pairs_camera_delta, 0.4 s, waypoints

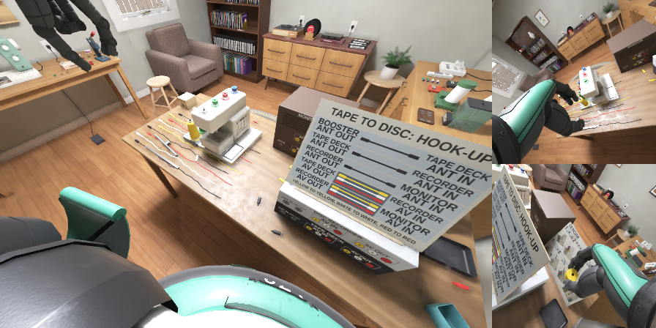R 570 -6 306, -15 63 76, -4 -77 63, 21, tips 15 27 124, 23 63 125, 6 64 125, -10 42 56, -22 42 51. L -270 -196 294, 6 53 84, -34 81 -48, 40, tips 15 -19 125, 24 -74 126, 6 -74 125, -10 -40 66, -21 -40 59. Base. Head 20 48. Camera 645, -2 -64 -77

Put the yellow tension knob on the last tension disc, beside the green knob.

R: position x=-17 y=-58 z=-53 rotation rx=+0.1 ry=-4.2 rz=-5.1 grip=-14 thumb thumb_x=+2 thumb_y=+16 thumb_z=-5 index index_x=-1 index_y=-9 index_z=-2 middle middle_x=+0 middle_y=-9 middle_z=-3 ring ring_x=+0 ring_y=-1 ring_z=+1 little little_x=+1 little_y=-1 little_z=+1 | L: position x=+0 y=+0 z=+0 grip=+1 thumb thumb_x=+0 thumb_y=+0 thumb_z=+0 index index_x=+0 index_y=-1 index_z=+0 middle middle_x=+0 middle_y=+0 middle_z=+0 ring ring_x=+0 ring_y=+0 ring_z=+0 little little_x=+0 little_y=+0 little_z=+0 | base forward=+0 left=+0 turn_left=+0.0
